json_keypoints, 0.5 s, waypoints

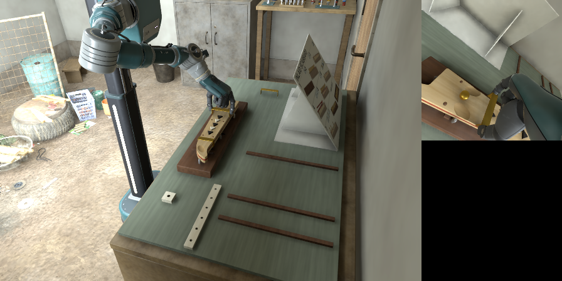R 465 -175 96, -1 0 -100, 100 1 -1, 41, tips 15 9 125, 14 86 126, 6 45 62, -10 43 56, -22 42 51. Base. Camera 810 -1137 700, -31 75 -59, 94 35 -4
{"arm": {"points": [466.5, -174.9, 215.7, 434.9, -175.0, 95.9, 496.1, -174.6, 95.4], "thumb": [14.6, 9.0, 124.6], "index": [14.5, 85.6, 125.6], "middle": [6.4, 44.7, 62.4], "ring": [-9.9, 43.3, 55.7], "little": [-21.8, 41.8, 51.2]}, "base": [0.0, 0.0, 0.000]}

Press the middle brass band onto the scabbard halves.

{"arm": {"points": [466.3, -165.7, 197.3, 442.3, -166.0, 77.4, 488.6, -165.3, 77.1], "thumb": [16.9, 42.7, 118.6], "index": [17.8, 51.8, 119.6], "middle": [6.4, 44.7, 62.3], "ring": [-10.3, 42.7, 55.8], "little": [-21.3, 41.3, 51.6]}, "base": [0.0, -0.2, 0.000]}
